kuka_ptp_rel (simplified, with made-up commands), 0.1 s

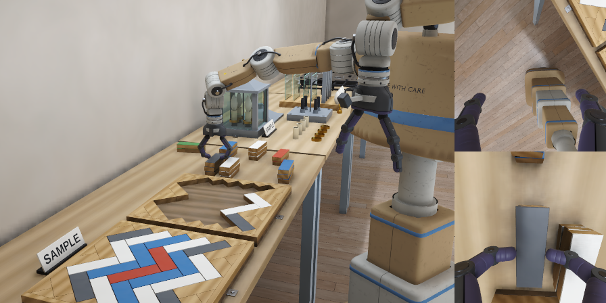R joints 78 72 -121 39 -57 29 -60, 239 -723 47, 0 0 -100, -59 80 0, 37, tips 0 -26 130, 0 28 130. L joints 131 7 -124 77 -72 45 -115, 442 167 330, 0 0 -100, 0 -100 0, 126, tips 0 75 146, 0 -74 147. Torso joints 570. Base. Camera 1218 794 638, -54 -79 -30, -82 57 -1

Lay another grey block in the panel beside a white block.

R: GRIP(19.1)
R: SET_index({index_x 0.0, index_y -1.3, index_z -1.8})
